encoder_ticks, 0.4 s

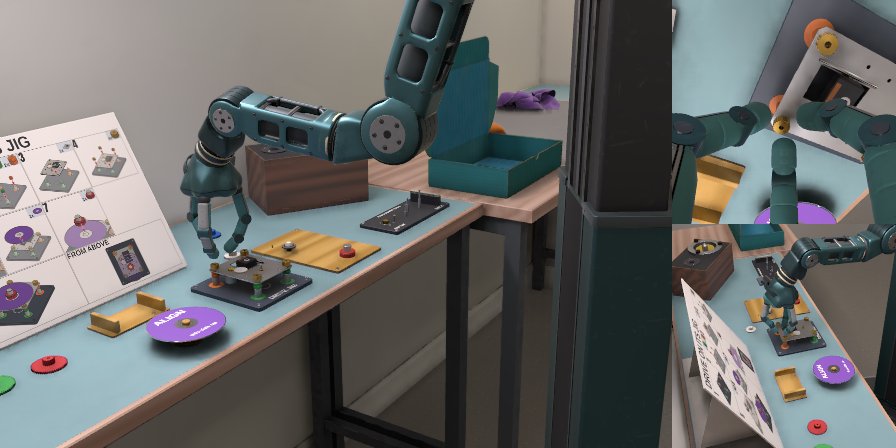R joints 21 11 89 -11 -61 -162, 473 -173 72, 0 0 -100, -80 60 0, 21, tips 0 -19 152, 16 9 152, -16 9 152. Torso joints 830. Base. Camera 174 1089 543, 7 -94 -32, -100 -7 -3
2289,2168,3058,1918,1355,202,21,0,-19,152,16,9,152,-16,9,152,830,0,0,2048

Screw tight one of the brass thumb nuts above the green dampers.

2292,2159,3074,1921,1350,199,21,0,-19,152,16,9,153,-16,9,152,830,-56,0,2050
